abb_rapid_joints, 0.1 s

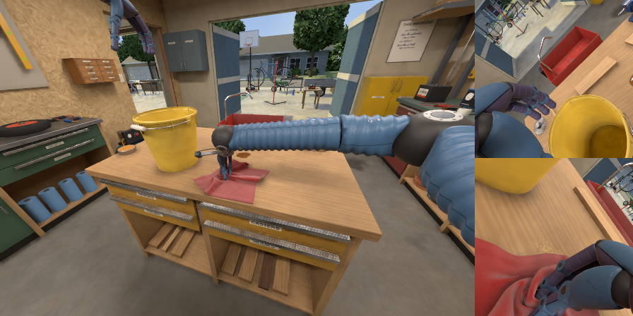R joints 109 3 -98 93 -115 69 -106, 683 297 899, -1 -1 -100, 92 40 -1, 5, tips 14 21 145, 22 40 141, 7 41 141, -10 42 138. L joints 1 125 35 87 115 -78 17, 628 548 1382, 0 0 -100, -100 0 0, 116, tips 15 27 139, 23 -111 142, 6 -111 142, -11 -112 137. Torso joints 246. Camera 144 36 1313, 82 30 -49, 32 -95 -4
T_ROB_R: MoveAbsJ [108.7,2.7,-97.6,93.1,-115.0,69.5,-105.5], vmax, fine, tool0;
T_ROB_R: g_MoveTo 4.7;
T_ROB_R: Set_thumb [13.8,20.6,145.3];
T_ROB_R: Set_index [21.9,40.0,141.1];
T_ROB_R: Set_middle [6.7,40.7,141.2];
T_ROB_R: Set_ring [-10.3,42.2,137.7];
T_ROB_L: MoveAbsJ [0.8,124.7,35.4,87.2,115.2,-78.3,17.2], vmax, fine, tool0;
T_ROB_L: g_MoveTo 116.2;
T_ROB_L: Set_thumb [15.1,26.8,138.8];
T_ROB_L: Set_index [23.1,-110.9,142.2];
T_ROB_L: Set_middle [6.0,-110.8,142.1];
T_ROB_L: Set_ring [-10.6,-111.5,137.5];
Set_torso [246.1];

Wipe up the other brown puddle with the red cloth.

T_ROB_R: MoveAbsJ [107.7,0.9,-97.7,86.5,-114.3,66.7,-110.8], vmax, fine, tool0;
T_ROB_R: g_MoveTo 0.0;
T_ROB_R: Set_thumb [16.5,50.8,143.5];
T_ROB_R: Set_index [17.6,25.6,132.9];
T_ROB_R: Set_middle [4.8,32.8,136.5];
T_ROB_L: MoveAbsJ [0.8,124.7,35.5,87.1,115.2,-78.3,17.2], vmax, fine, tool0;
